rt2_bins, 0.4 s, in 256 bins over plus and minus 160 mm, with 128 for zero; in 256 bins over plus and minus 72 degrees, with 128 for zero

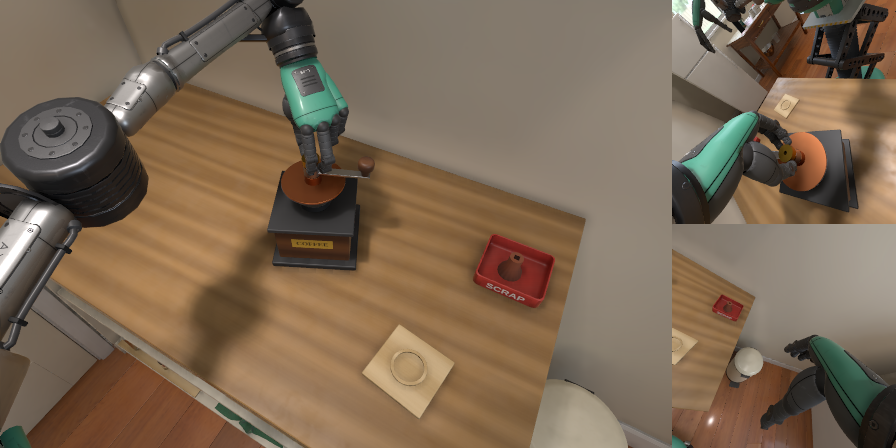R 441 -171 1130, 0 0 -100, 100 0 0, 96, tips 15 -12 123, 21 106 124, 4 106 125, -13 107 122, -28 104 102. L 567 368 1016, 0 0 -100, 34 94 0, 25, tips 15 -27 125, 24 -67 126, 5 -67 125, -10 -43 56, -22 -42 51. Base. Camera 270 3 1429, 43 46 -78, 70 -71 -3

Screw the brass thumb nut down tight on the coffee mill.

0 128 128 128 128 128 128 0 128 128 128 128 128 128 128 128 128 128 128 128 128 128 128 128 128 127 128 128 198 161 128 132 128 128 125 128 128 125 128 128 130 133 128 129 131 128 128 128
